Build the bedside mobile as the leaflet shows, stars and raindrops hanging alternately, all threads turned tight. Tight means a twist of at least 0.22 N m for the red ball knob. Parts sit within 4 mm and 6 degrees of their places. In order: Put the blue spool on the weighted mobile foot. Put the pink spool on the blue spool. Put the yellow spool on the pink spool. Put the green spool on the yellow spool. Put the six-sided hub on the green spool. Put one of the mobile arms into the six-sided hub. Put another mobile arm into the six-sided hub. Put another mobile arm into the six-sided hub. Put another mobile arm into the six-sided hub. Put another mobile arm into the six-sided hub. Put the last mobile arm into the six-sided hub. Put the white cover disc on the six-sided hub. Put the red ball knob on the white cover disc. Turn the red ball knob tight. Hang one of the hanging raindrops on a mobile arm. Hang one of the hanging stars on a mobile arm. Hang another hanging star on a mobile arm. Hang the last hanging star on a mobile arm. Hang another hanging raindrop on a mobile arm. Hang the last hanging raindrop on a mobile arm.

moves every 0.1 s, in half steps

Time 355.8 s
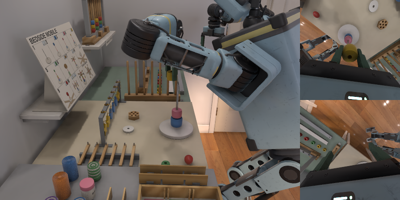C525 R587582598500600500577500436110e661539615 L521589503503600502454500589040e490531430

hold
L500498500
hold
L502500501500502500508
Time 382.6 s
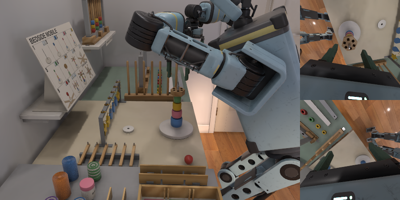C525 R555582588500600500588500452110e624538620 L527589505499600500411499546065e492526437

L475506465500448500460
L468522454500434500470
L464530447498426499500e497504439
L461534448500422500500e500504436
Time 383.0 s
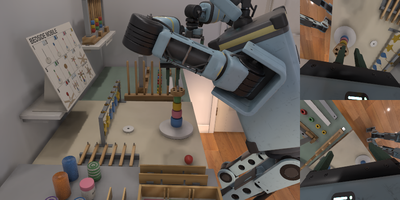C525 R555582588500600500588500453110e624539620 L520594494500600500400500495028e492527425

L461538448499420502500e500508439
L462538446500422500500e501516440
L462538446500422500500e503518439
L462540446500422500500e504522443
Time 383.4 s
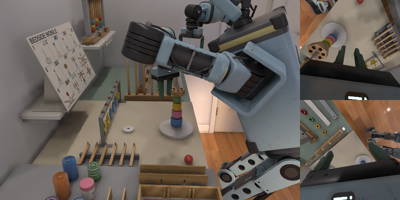C525 R555582588500600500588500452110e624539620 L512603483500600500420500439028e492530412

L462540446499420502500e506522441
L462540446499420502500e507526443
L462540446500420500500e512524444
L461540448500420500500
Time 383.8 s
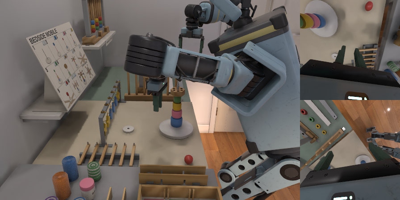C525 R555582588500600500588500452110e624539620 L503612471500600500470500405028e494535398

L461540448499420502500
L462540446499420502500
L461540445500420500500e519546445
L461542445500420500500e521548442
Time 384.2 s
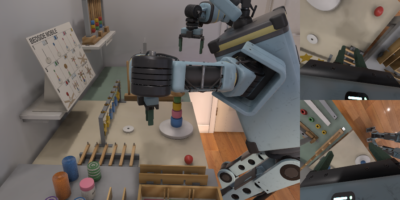C525 R555582588500600500588500453110e624539620 L496620460500600500523500403028e498543386

L461542445499420502500e522536453
L461540448499420502500e522534456
L461542448499418502500e524540457
L461544445499418502500
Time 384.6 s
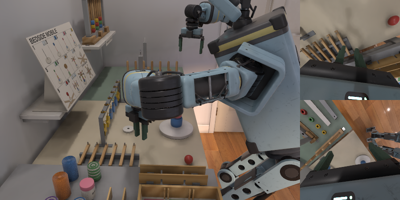C525 R555582588500600500588500452110e624539620 L486630447500600499580500441028e503552376

L462546446500422500500
L465546451502428501500
L470548458499438502500
L478546470499456502500
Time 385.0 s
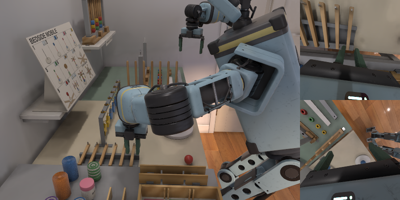C525 R555582588500600500588500452110e624539620 L479641437500600499599500487028e507558370

L488540484500474500500
L495524493
L500508497
L500500500
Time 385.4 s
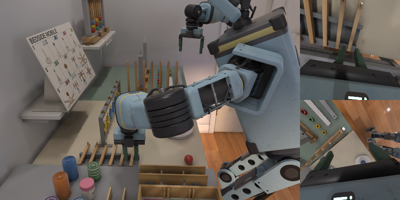C525 R555582588500600500588500452110e624539620 L478645435500600500600500495028e507559370

hold
L499502502
L499514504
L499526504
L499530504
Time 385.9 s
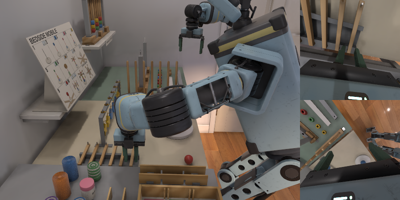C525 R555582588500600500588500452110e624539620 L477648436500600500600500495028e506560372

L499526502502500501472
L500516500
L500506500
hold
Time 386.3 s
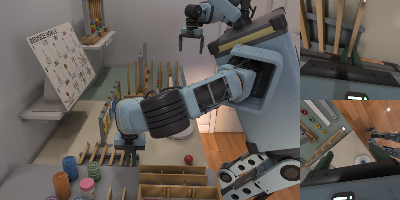C525 R555582588500600500588500453110e624539620 L477652436500600500600500495011e505561373

hold
hold
hold
L500480500
L502460501
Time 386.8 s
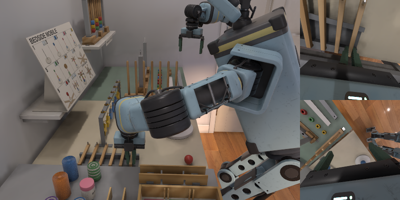C525 R555582588500600500588500453110e624539620 L477649436499600500600501495011e505561372

L505450507498502499500
L514446515500508497500
L532442533501518496500
L549440548500528494500
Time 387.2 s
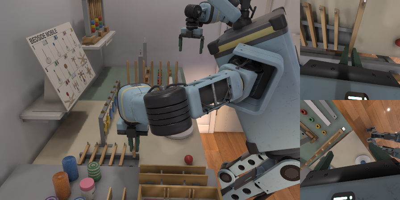C525 R555582588500600500588500452110e624539620 L482636441501600500599499485011e507558371

L559442557500534494500
L563444562500536494500
L564446563499536492500e467470548
L564446563499536492500e465466559
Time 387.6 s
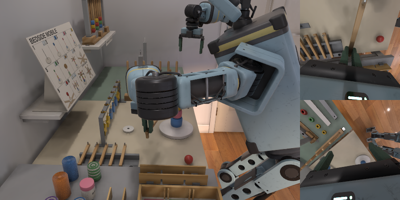C525 R555582588500600500588500452110e624539620 L496624455506600498591494459011e501553379

L564446563498538493500e463466561
L565450562498538493500e467466572
L564448563500536494500
L563448565498532496500
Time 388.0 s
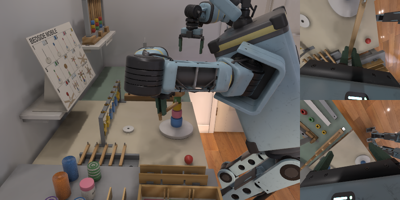C525 R555582588500600500588500453110e624539620 L510612469509599495575490435011e493545394

L563448565500530497500
L561450567501526498500
L560452568503520500500e492458591
L558452571504518501500e499456592
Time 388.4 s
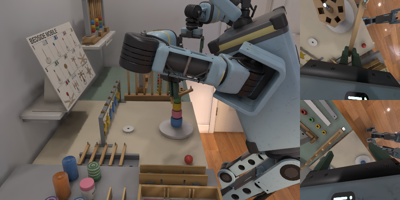C525 R555582588500600500588500453110e624539620 L524601483508599494562490422011e489537414

L558454574504516501500e505458592
L555456577506516502500
L548464579506516502500
L538474578507514504500
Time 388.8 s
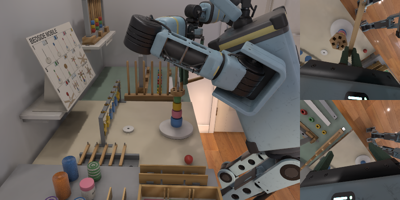C525 R555582588500600500588500452110e624539620 L535592501505600496552494415011e491528435

L519492567506512505500
L500506555506510505500
L491518535505506504500
L491522516502504504500
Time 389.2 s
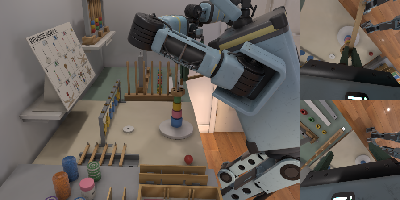C525 R555582588500600500588500453110e624539620 L536594511501600499547499412011e493528446

L495516506
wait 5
L501500498
hold
hold
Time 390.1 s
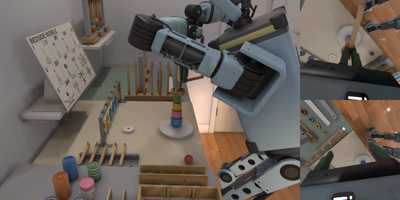C525 R555582588500600500588500452110e624539620 L536596511500600499546499411011e493529447

hold
L503504497
L505510494503500500500
L504516495
L501520498500502500500
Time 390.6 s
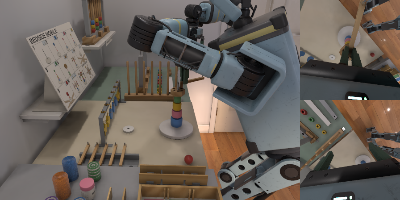C525 R555582588500600500588500452110e624539620 L536598510500600501546500411011e493530447

L500520500
L501518498500506500500
L502514494500518500500
L502512491500532500500
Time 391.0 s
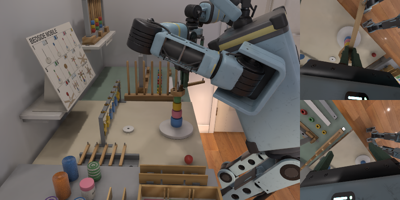C525 R555582588500600500588500452110e624539620 L537602510500600500540500408011e492532448

L502508489500544500500
L503504487500550500500e495504490
L503502484500550500500
L500502484500550500500
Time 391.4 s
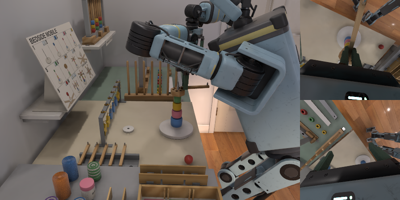C525 R555582588500600500588500452110e624538620 L537603507500600500505500400011e491534446

L499502486500552500500
L497502485500552500500
L496502486500550500500
L496500486500548500500
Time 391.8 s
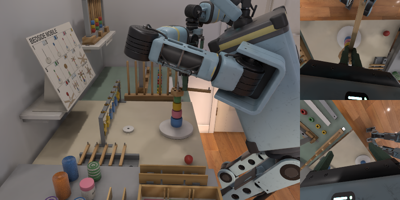C525 R555582588500600500588500453110e624539620 L537603504500600500471500404011e490537443

L496502489500540500500
L495502493500528500500
L497500497500514500500
L498500499
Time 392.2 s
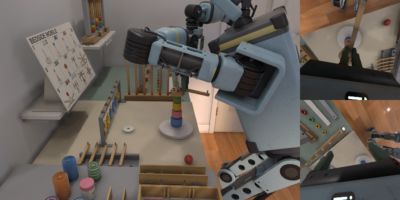C525 R555582588500600500588500452110e624539620 L536603502500600501446501416011e489538441

hold
hold
L500502500500500500510
L500502500500500500508
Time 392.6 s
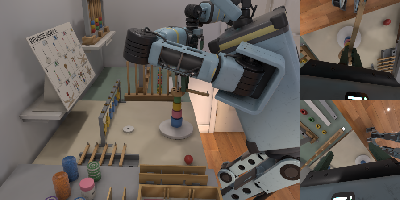C525 R555582588500600500588500452110e624539620 L536603502500600501446501416019e489538441

L500500500
hold
L500488500
L500468500
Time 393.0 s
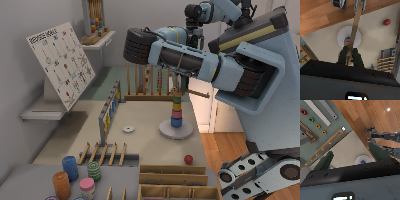C525 R555582588500600500588500452110e624539620 L536602502500600501446501416019e489538441

L495460493498496499500e508472488
L490468481498488499500
L477484462498476499509
L460504442497460497500
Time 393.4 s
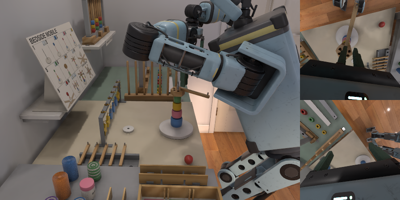C525 R555582588500600500588500452110e624538620 L534595498501600500455500411022e489534434

L444520433496448499500
L434534432496442499500
L432542435498440499500
L433546437498440499500
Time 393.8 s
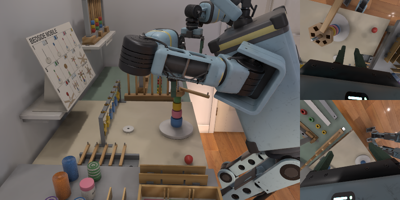C525 R555582588500600500588500453110e624538620 L520602483503600499496499400028e489540413

L433546437497442500500e515530412
L432548438499442502500e521528418
L432548438500440503500e525530419
L432548438500440503500
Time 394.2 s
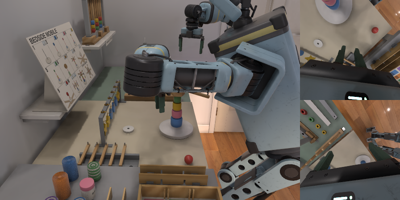C525 R555582588500600500588500453110e624539620 L505613469503600500541498409028e493547393

L432548438497442503500
L432548438497442503500
L432548438500440503500
L432550438500440503500
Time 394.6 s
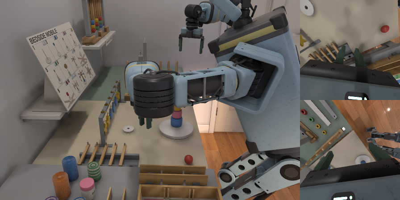C525 R555582588500600500588500452110e624539620 L490623455502600500577499436028e500554380

L432550438497442503500
L433552440497444503500e517510478
L436554442499446502500e516508479
L441556446499448502500
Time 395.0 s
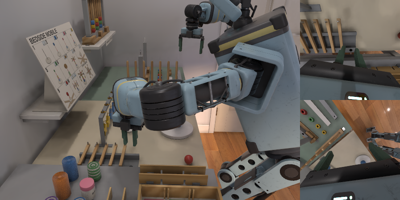C525 R555582588500600500588500452110e624539620 L475635442501600500597499474028e504558374

L456556456499460502500
L474548475499476502500
L488532490499490502500
L496514499
